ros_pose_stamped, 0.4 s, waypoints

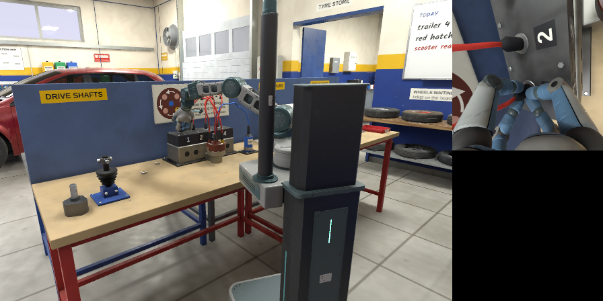R 734 358 196, 56 13 -82, -70 59 -39, 12, tips 0 -22 155, 8 0 149, 0 8 148, -23 0 156. Base. Camera -920 536 500, 93 -25 -26, -27 -96 -1
pose: {position: {x: 0.7340, y: 0.3580, z: 0.1956}, orientation: {x: -0.444, y: 0.843, z: -0.077, w: 0.294}}
gripper: {position: 0.0117}
thumb: {thumb_x: 0.0000, thumb_y: -0.0225, thumb_z: 0.1546}
index: {index_x: 0.0083, index_y: 0.0000, index_z: 0.1489}
middle: {middle_x: 0.0000, middle_y: 0.0082, middle_z: 0.1485}
ring: {ring_x: -0.0231, ring_y: 0.0000, ring_z: 0.1560}
base: {forward: 0.0000, left: 0.0000, turn_left: 0.000}

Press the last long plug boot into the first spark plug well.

pose: {position: {x: 0.7324, y: 0.3576, z: 0.1709}, orientation: {x: -0.448, y: 0.847, z: -0.076, w: 0.278}}
gripper: {position: 0.0000}
thumb: {thumb_x: 0.0000, thumb_y: 0.0084, thumb_z: 0.1341}
index: {index_x: -0.0200, index_y: 0.0000, index_z: 0.1242}
middle: {middle_x: 0.0000, middle_y: -0.0192, middle_z: 0.1240}
ring: {ring_x: 0.0239, ring_y: 0.0000, ring_z: 0.1170}
